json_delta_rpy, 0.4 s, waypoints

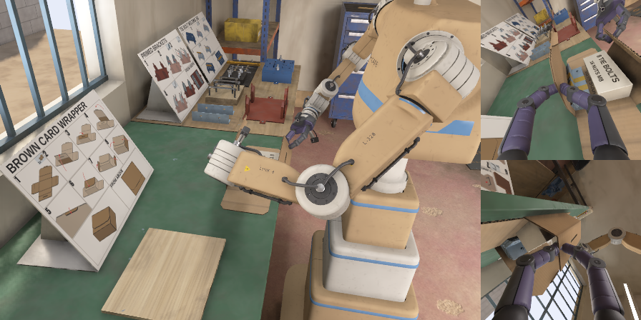R 288 -81 76, 32 91 -26, -74 41 54, 0, tips 0 -6 146, 0 9 145. L 438 83 129, 12 -91 -39, -92 5 -40, 0, tips 0 5 144, 0 -8 145. Base. Camera 259 987 664, 15 -84 -52, -98 -19 2

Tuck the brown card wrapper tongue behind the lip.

{"right": {"position": {"x": 12.4, "y": -0.4, "z": 1.1}, "rotation": {"roll": 5.2, "pitch": 15.8, "yaw": -4.3}, "thumb": {"thumb_x": 0.0, "thumb_y": 31.4, "thumb_z": -22.2}, "index": {"index_x": 0.0, "index_y": -42.8, "index_z": -33.9}}, "left": {"position": {"x": -11.0, "y": 0.9, "z": -5.3}, "rotation": {"roll": 0.9, "pitch": -13.9, "yaw": -5.7}, "thumb": {"thumb_x": 0.0, "thumb_y": -27.1, "thumb_z": -18.1}, "index": {"index_x": 0.0, "index_y": 44.0, "index_z": -36.9}}}
